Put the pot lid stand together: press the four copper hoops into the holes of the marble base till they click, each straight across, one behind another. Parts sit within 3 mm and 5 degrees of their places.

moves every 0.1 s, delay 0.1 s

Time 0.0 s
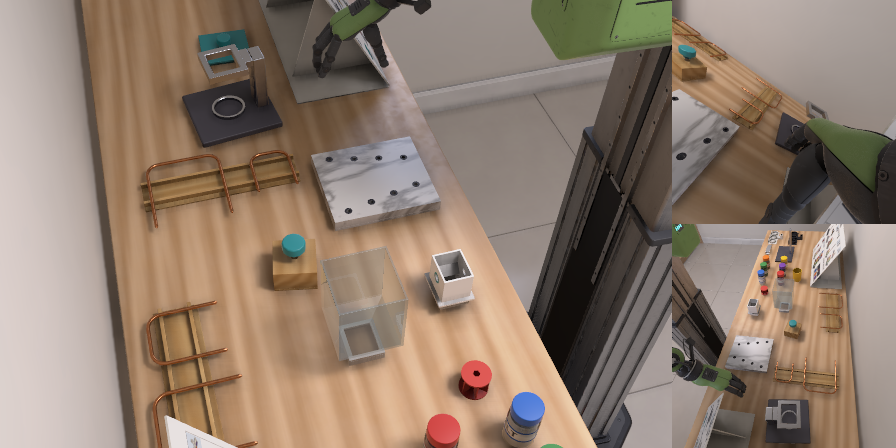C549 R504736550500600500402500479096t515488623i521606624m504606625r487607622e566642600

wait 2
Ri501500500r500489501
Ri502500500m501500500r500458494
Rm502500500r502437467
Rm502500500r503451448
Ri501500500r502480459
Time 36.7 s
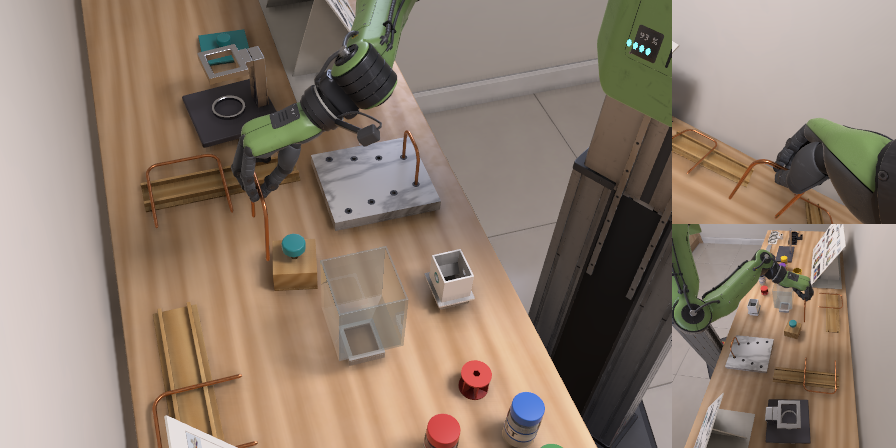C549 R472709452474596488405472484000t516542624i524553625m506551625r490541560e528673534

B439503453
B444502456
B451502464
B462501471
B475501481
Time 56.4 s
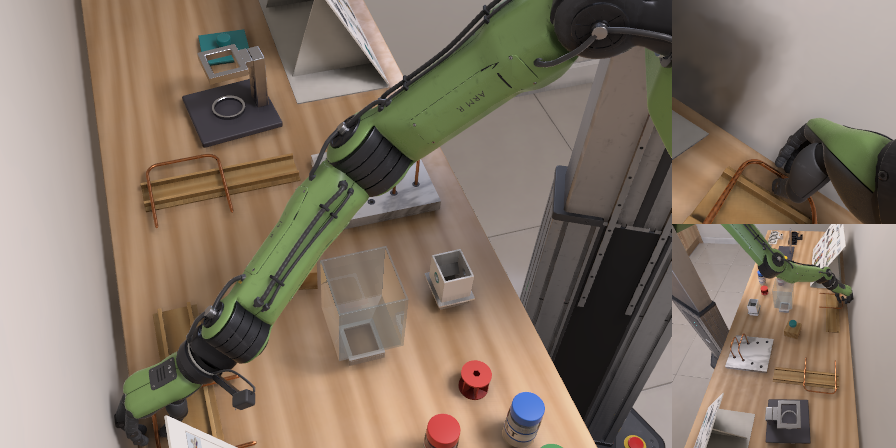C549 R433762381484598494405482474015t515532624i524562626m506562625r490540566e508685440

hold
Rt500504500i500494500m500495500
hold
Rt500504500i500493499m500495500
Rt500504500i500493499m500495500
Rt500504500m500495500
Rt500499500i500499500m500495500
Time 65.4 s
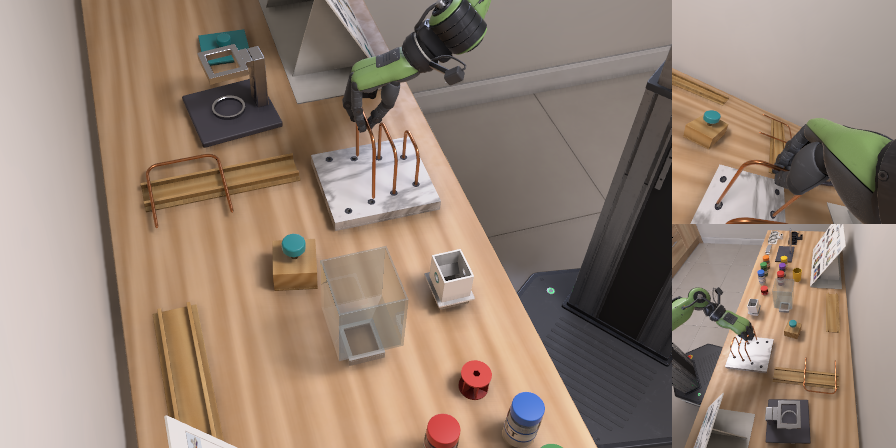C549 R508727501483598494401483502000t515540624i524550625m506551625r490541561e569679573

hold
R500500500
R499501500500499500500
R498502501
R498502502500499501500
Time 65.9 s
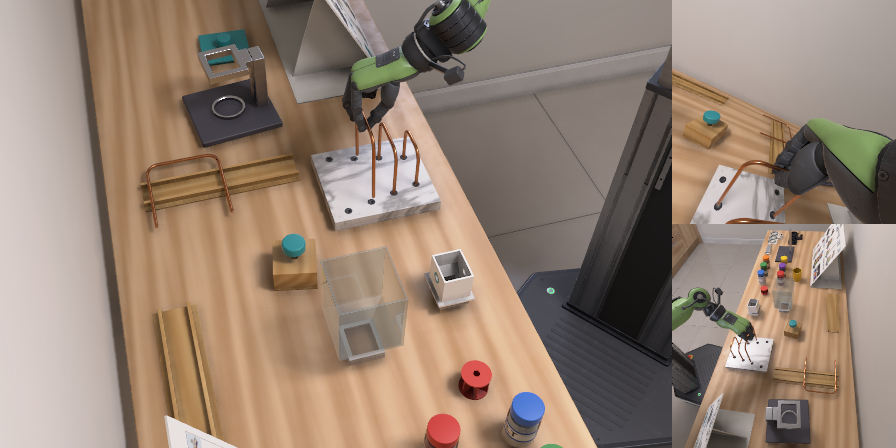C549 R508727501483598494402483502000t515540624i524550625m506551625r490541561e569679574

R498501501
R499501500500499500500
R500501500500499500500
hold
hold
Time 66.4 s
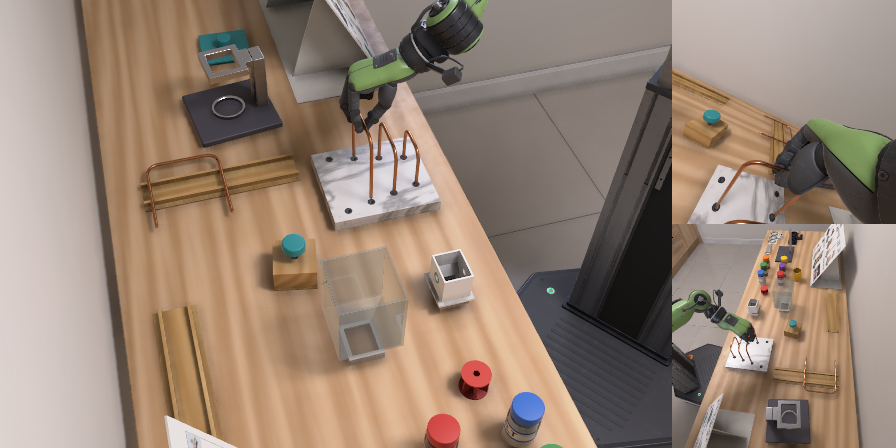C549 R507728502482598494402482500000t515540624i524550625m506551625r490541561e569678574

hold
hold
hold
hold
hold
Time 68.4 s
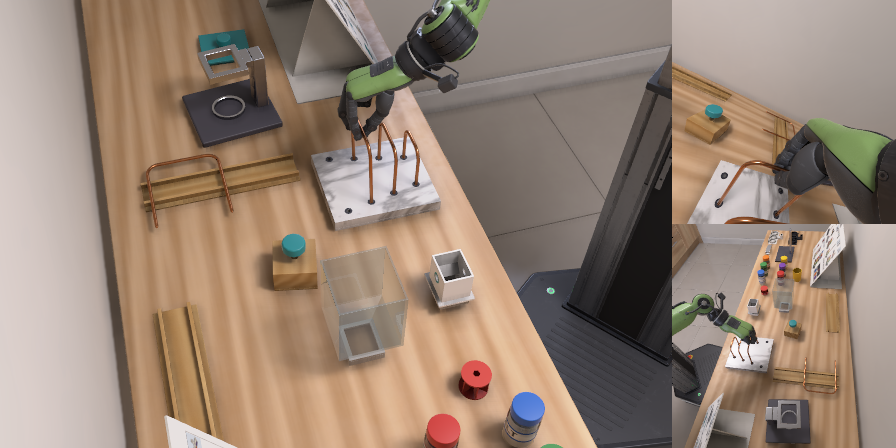C549 R507732502484599494401484500000t515540624i524550625m506551625r490541561e571681572

hold
R500500500
hold
hold
R502505495501500498500
R503510491501500497500
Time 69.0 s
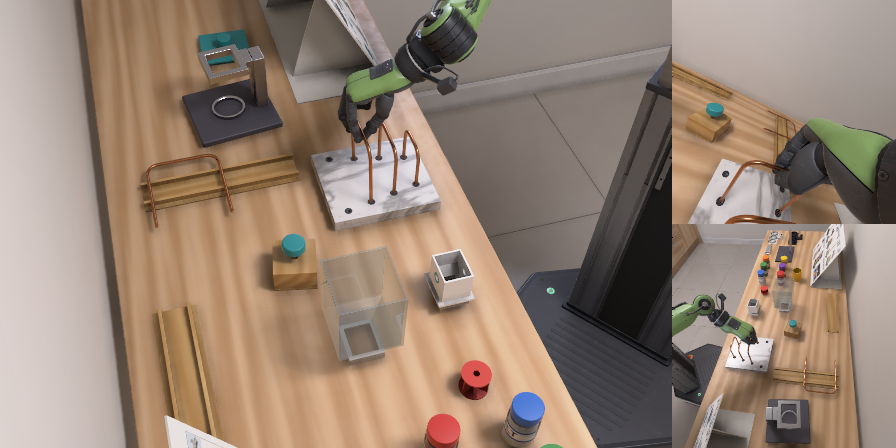C549 R507733502485599494401485500000t515541624i524550625m506551625r490541561e571682572

R502511490501500497500
R500511491501500497500
R499511494501500497500
R500511498
R500511500500500498500
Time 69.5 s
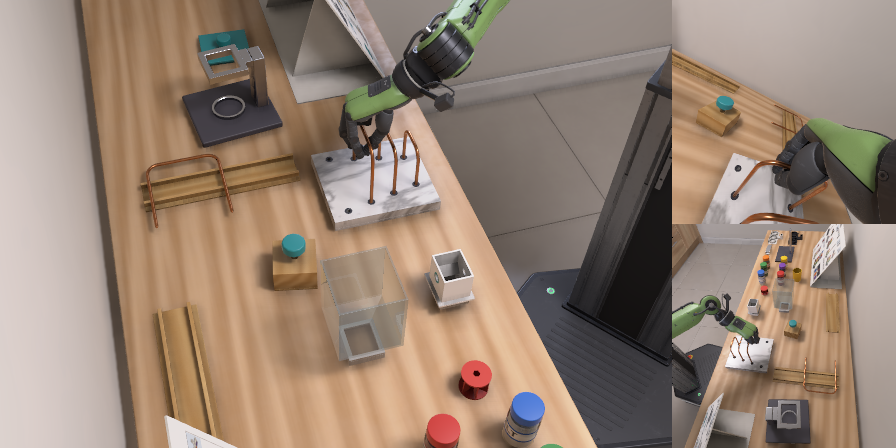C549 R508739497490599496400490500000t515541624i524550625m506551625r490541561e574689565

R500515501
R499516501500500498500
R500514500500501498500
R497502497500500500500 B500500500
hold
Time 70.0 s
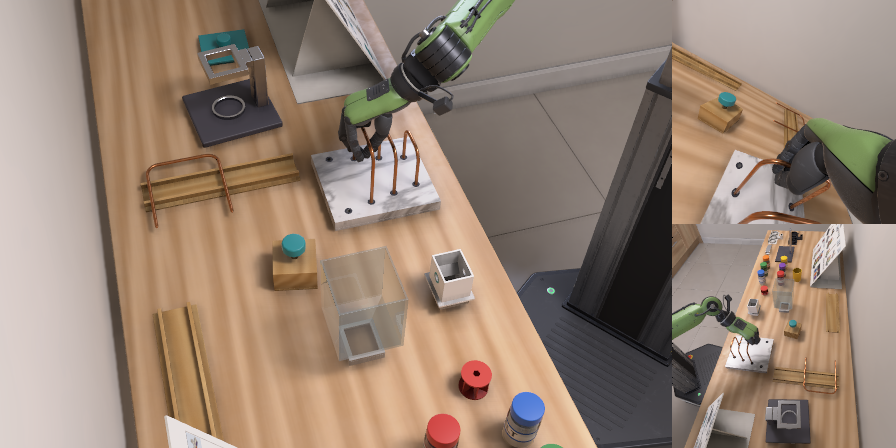C549 R508740497492600498400492498000t515541624i524550625m506551625r490543557e575690562

R497503499
hold
hold
R500501503
R502497506499501501500
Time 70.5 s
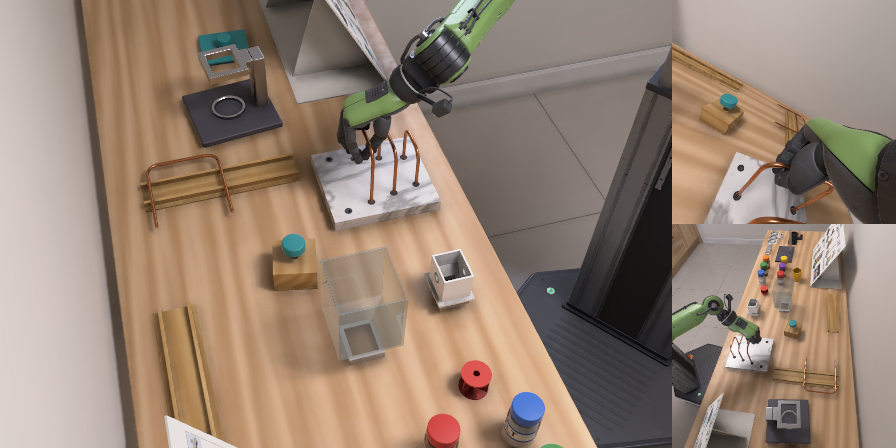C549 R507740496491600497400491498000t515541624i524550625m506551625r490542559e575690562

R503491510499501502500
R503487512498501503500
R503487510498500503500
R502489507499500502500
R501491504500500502500
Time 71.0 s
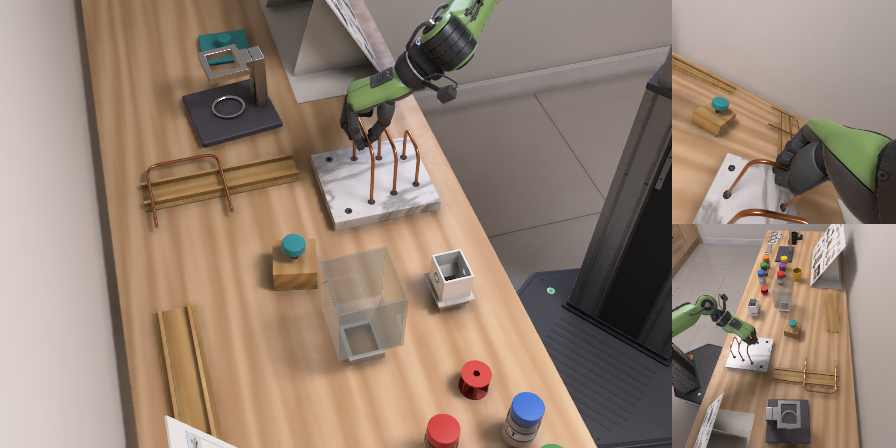C549 R508735501487599495401487499000t515541624i524550625m506551625r490541561e573685570

R501494502
R501495501
hold
hold
hold
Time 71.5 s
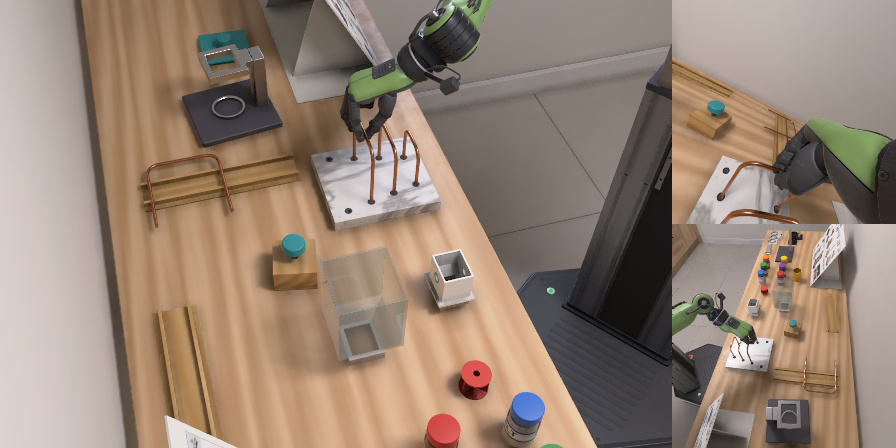C549 R508733502486599496401485499000t515539624i524551625m507553626r490541561e572682572

R502497500499500500500t500502499i499499499
R502498500t500501500i500499500m500499500
R501499500t500499500i500501500m500501500
R501500500t500497500i500503500m500503500
R501501499t500496500i500505500m500504499
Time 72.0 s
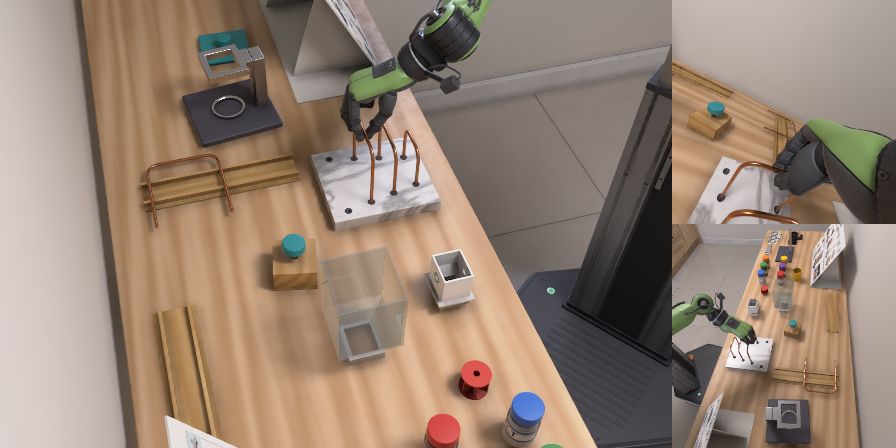C549 R508732502485599495401485499000t515538624i524552626m507554626r490541561e572682573

R501502499t500493500i500509500m500509499r500500501
R500502500t500496500m500507499r500499503
R500502500m500504500r500499504
R501500500
R501496500m500499500r500500502
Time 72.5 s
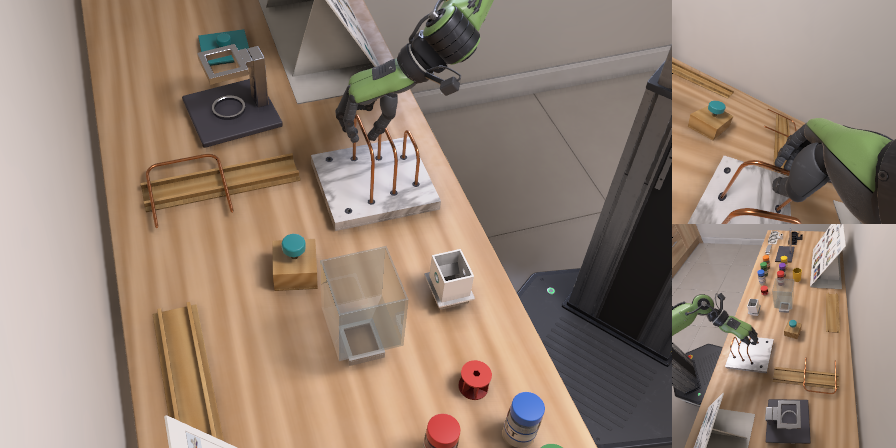C549 R508733502486599495401486499015t515532624i524561625m507563625r490540564e572682572

R501488501500500502500
R501482502500501503500r500500501
R498480503500503503500
R492482505500505503500
R483487507499509503500
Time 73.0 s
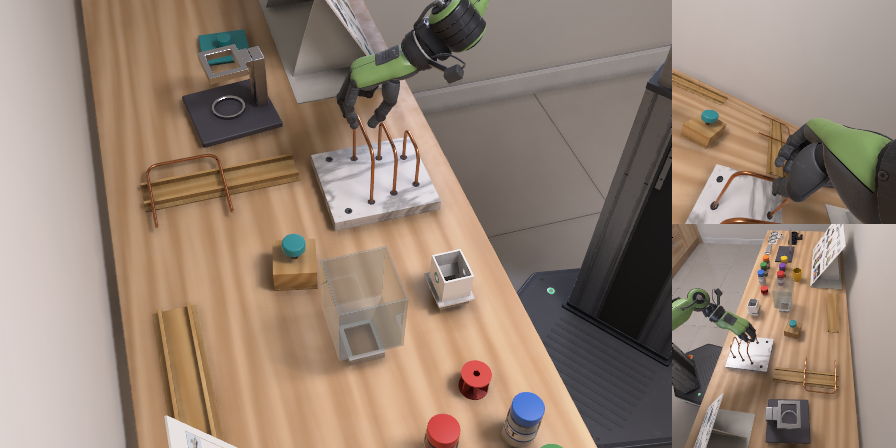C549 R508725503481598495402482502015t515532624i524561625m507562625r490540566e569678574

R475494509499512502500
R469502512500515501500
R466507515500517499500
R467510515499518499500
R470510515499518498500
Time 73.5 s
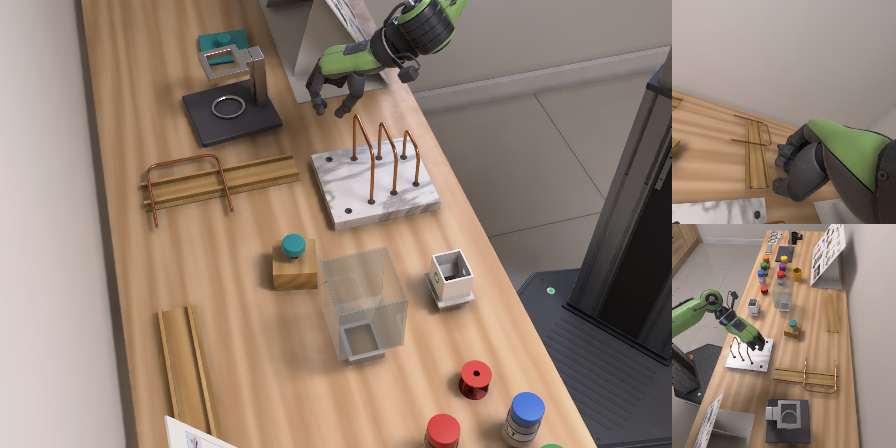C549 R493725509479598499406480527015t515532624i524561625m507562625r490540566e564679569

R473510515499517498500
R476510514499517497500
R480512513498517496500
R482512511498517496500
R486512509498517495500
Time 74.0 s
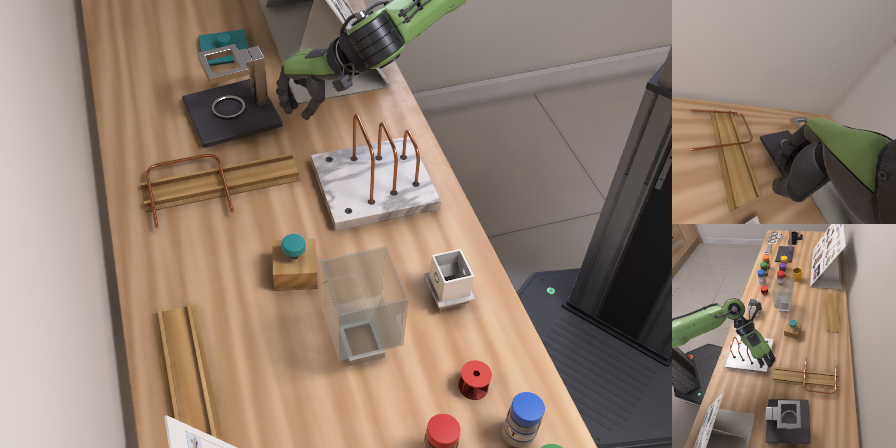C549 R480732516486599502419487557015t515532624i524561625m507562625r490540566e560683556

R489512507498516494500
R492513504498516493500
R495513502498516493500
R498512499498514494500
R500510498498511494500
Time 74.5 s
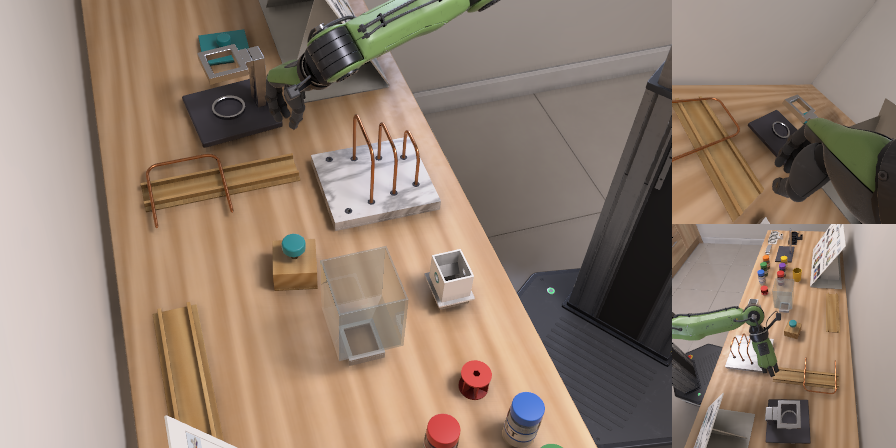C549 R475740518499600500438499579015t515532624i524561625m507562625r490540566e555684540

R502506497499507495500
R502503498499505497500
hold
hold
R501500500
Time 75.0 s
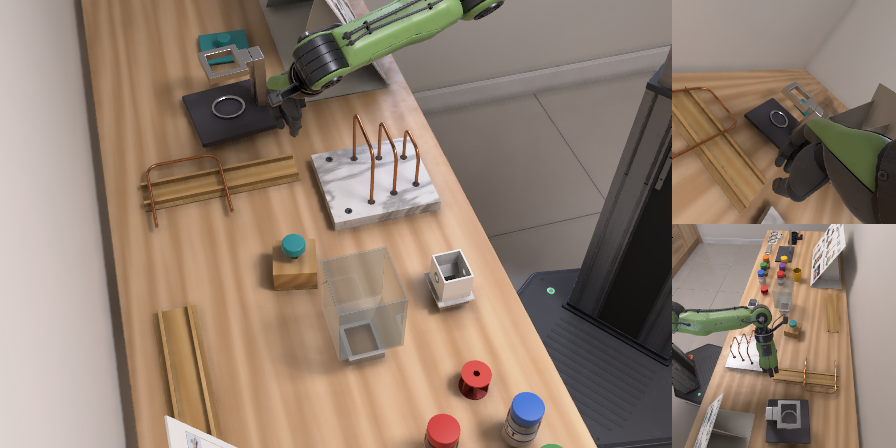C549 R476742517505600498447504585015t515532624i524561625m507562625r490540566e552683533

hold
hold
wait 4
B503500499
B510500494
B521500488
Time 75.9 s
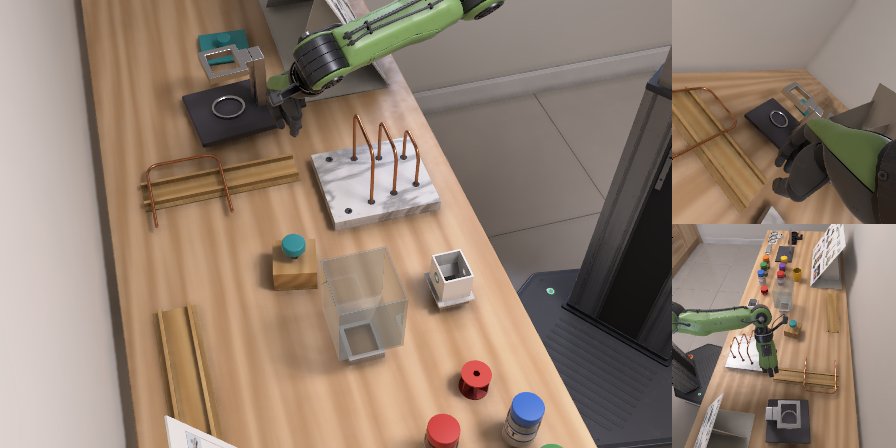C549 R476742517504600498447504585015t515532624i524561625m507562625r490540566e552683533

B533499482
B543499477
B551499473
B558498469
R500500501 B564498465
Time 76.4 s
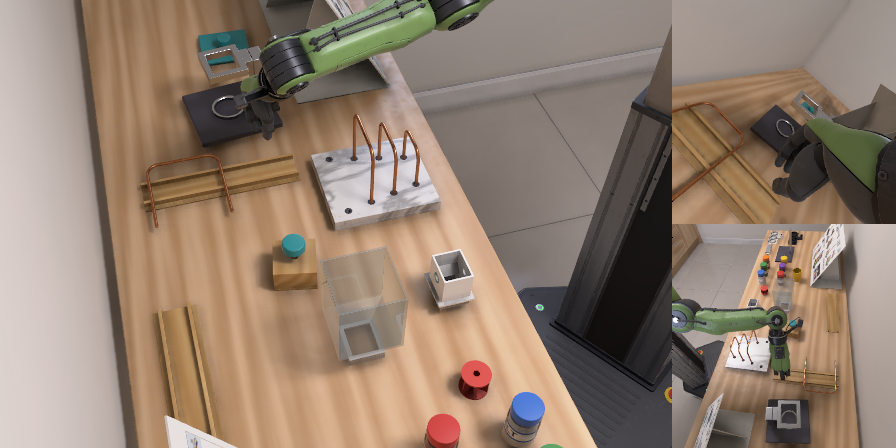C549 R463742515504600498454504589015t515532624i524561625m507562625r490540566e541683526

B567498465
B567498465
B566498464
B563498466
B558498469
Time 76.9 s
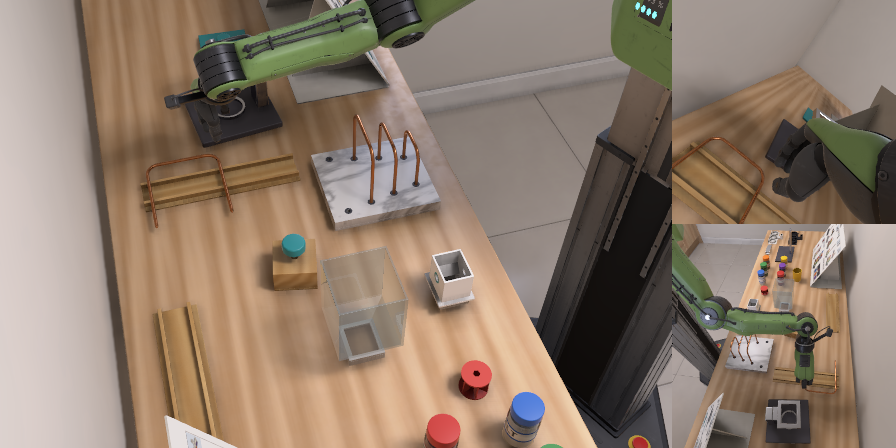C549 R441742514504600498466504594015t515532624i524561625m507562625r490540566e521683515

B551498472
B542499478
B532499484
R502498499 B521499489
B510500495
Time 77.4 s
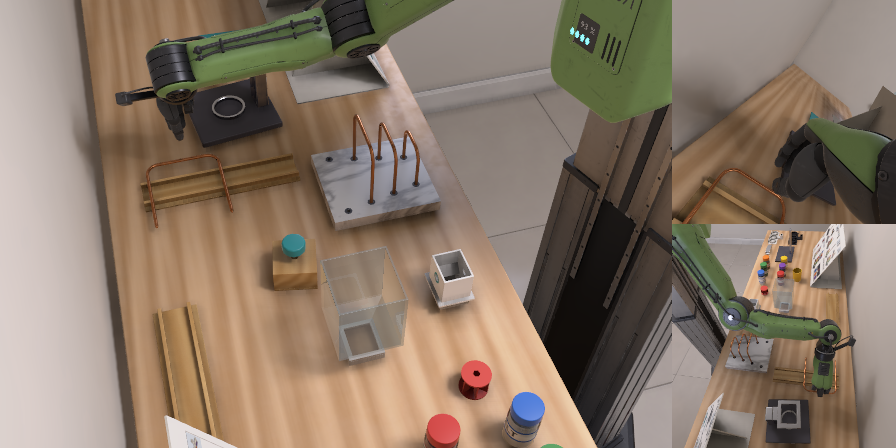C549 R426743516504600497475504597015t515532624i524561625m507562625r490540566e505683509

hold
R502499501
hold
hold
hold
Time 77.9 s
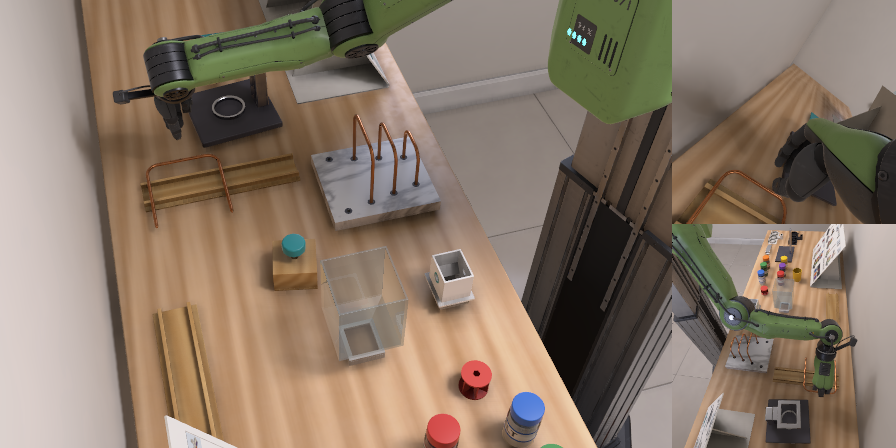C549 R426742515504600497475504597015t515532624i524561625m507562625r490540566e503683508

hold
hold
hold
hold
hold
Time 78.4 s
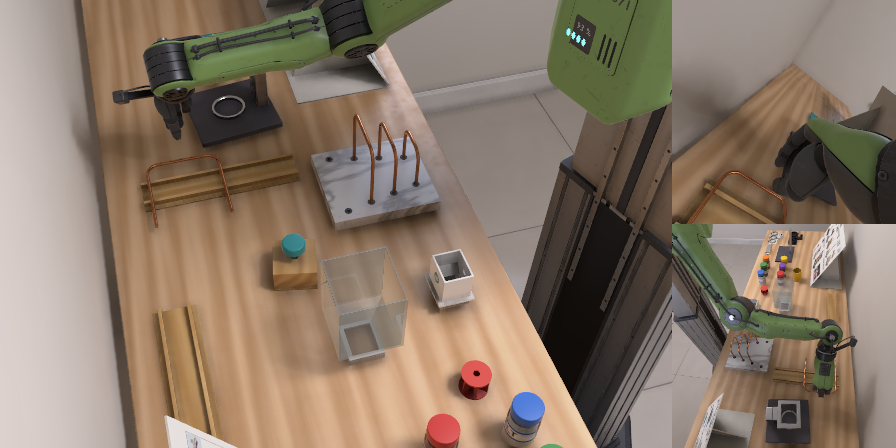C549 R426742516504600497475504597015t515532624i524561625m507562625r490540566e503683508

hold
hold
R500500499
hold
hold
R500499499
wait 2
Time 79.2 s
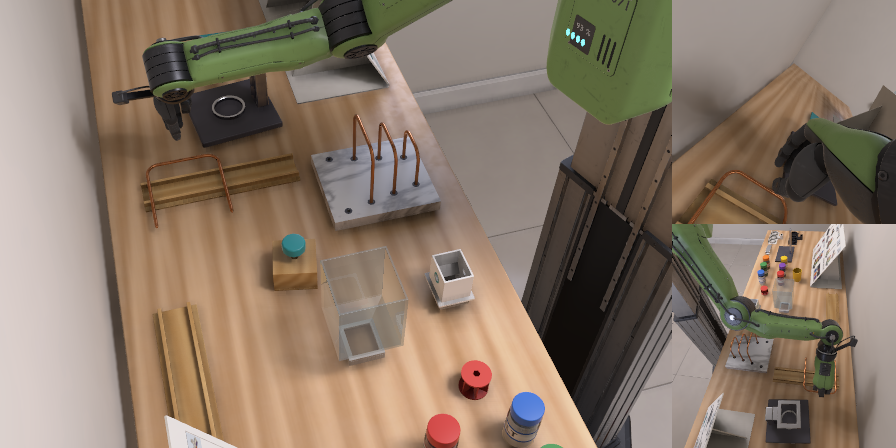C549 R426742515504600497475504597015t515532624i524561625m507562625r490540566e503683508

R500507500499500500500
R499515501498499501500
R499522501498499501500
R499526502497499501500
R500525501497499501500
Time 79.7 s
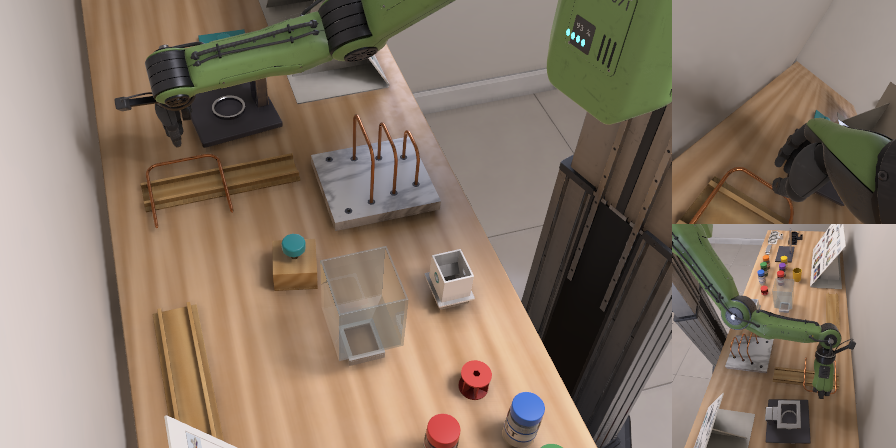C549 R426748515503600495474506596015t515532624i524561625m507562625r490540566e503684507

R500521500498499501500
R500515500498500501500
R500510500499500500500
R500509501499500500500
R500510500499500500500
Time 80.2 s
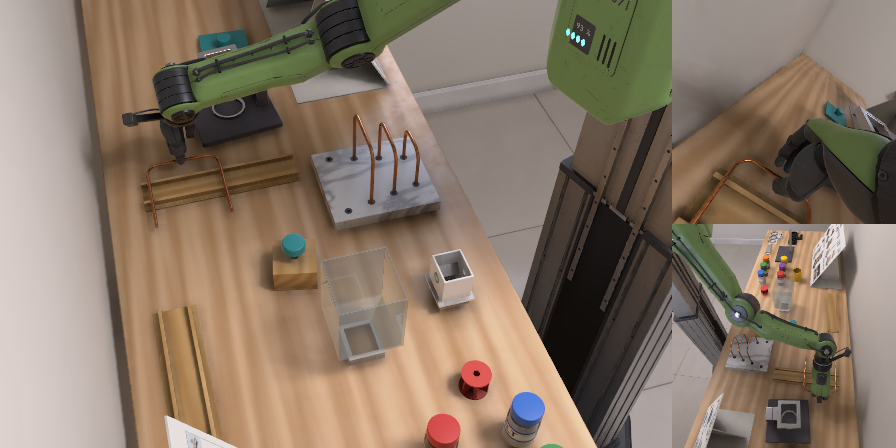C549 R425758516502600490473510596015t515532624i524561625m507562625r490540566e502684503

R500510500498500499500
R500508500
R500505500
R501503500
hold
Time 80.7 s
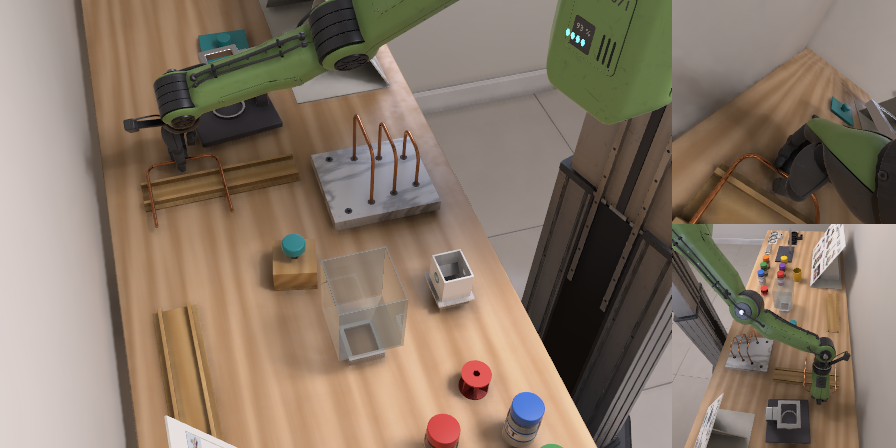C549 R425763516503599488473513596015t515532624i524561625m507562625r490540566e500682500

Ri499500500
R500500500500500500500
Ri499501500
Rt500504500i500496500m500496500
Rt500505500m500495500
Rt500505500i500495500m500495500
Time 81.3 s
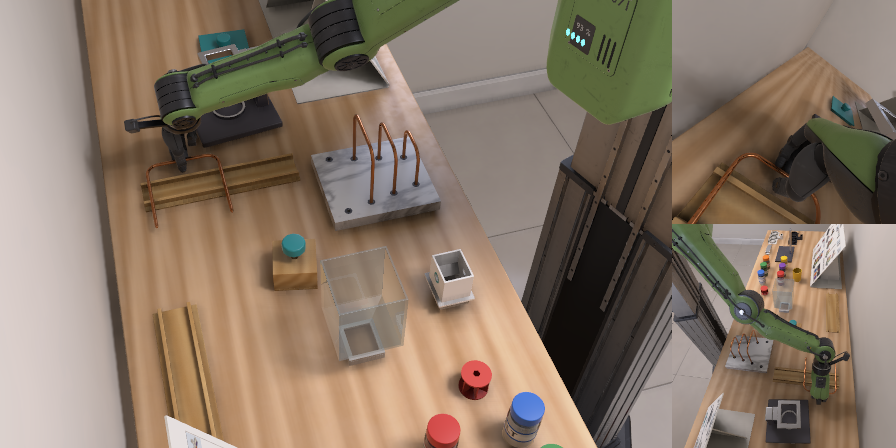C549 R426763516503599488473513596013t515533624i523561625m507561625r490540566e500682500

Rt500505500i500495500m500495500
Rt500504500i500495500m500495500
Rt500499500i500494500m500495500
Rt500504499i500498499m499498499r500500499
Rr500500497
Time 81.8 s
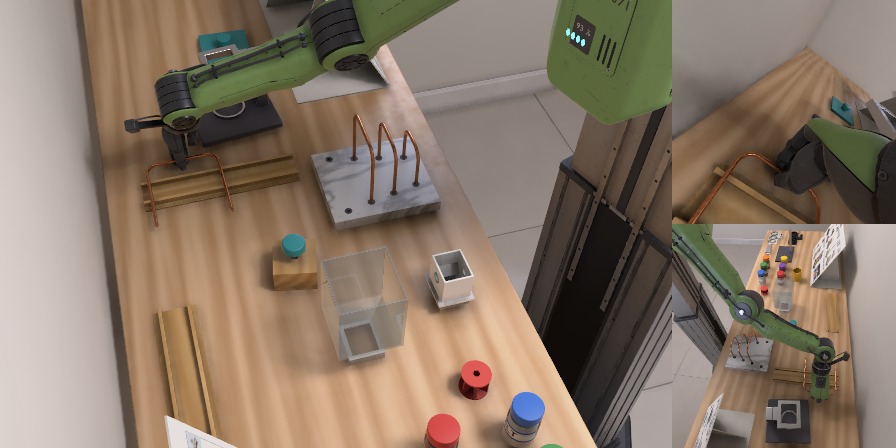C549 R426763516503599488473513596000t515538625i524553626m507553626r490540566e500682500

Rt501508498i500499499m500499499
Rt500505499r500500497
Ri499497499m500498499r500501498
Rr500501498
R500498499
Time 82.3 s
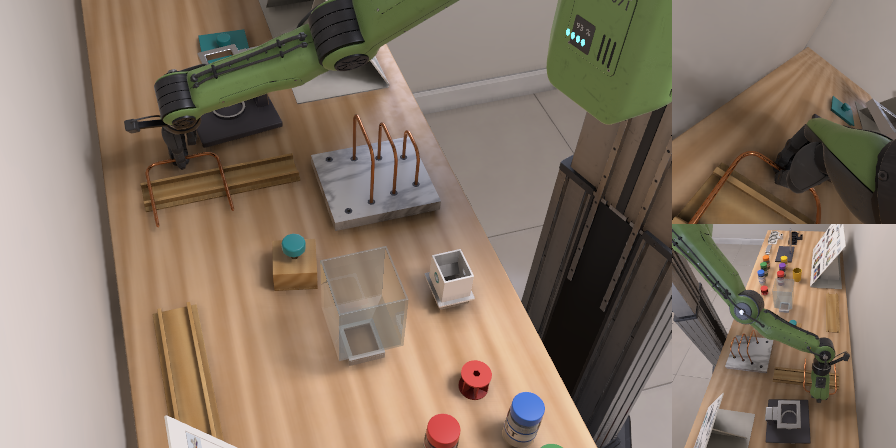C549 R426763516503599488473513596000t515541624i524553625m506552625r490541562e500682500

R500496499501500500500
R500492499
R500488499502501500500
R500483498502501500500
R500479497503500499500
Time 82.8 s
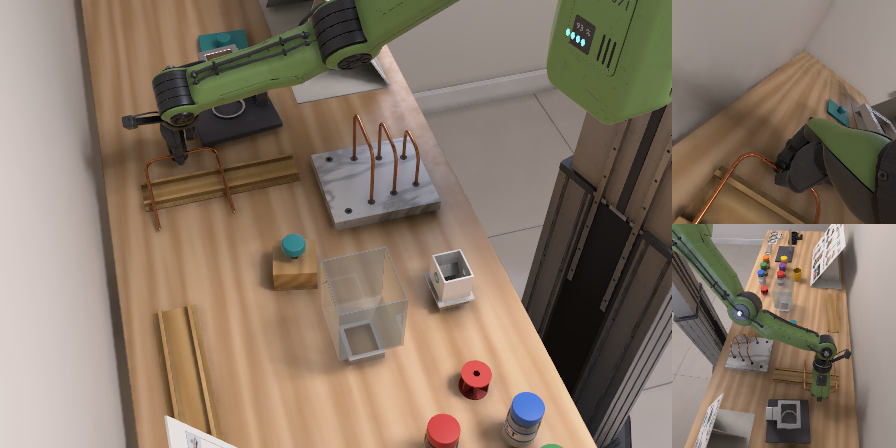C549 R425759515503599490474511596000t515541624i523552625m506552625r490541561e501683502

R501475495503500500500
R501471493503501501500
R503468490
R504466486502500500500
R505466482501500500500
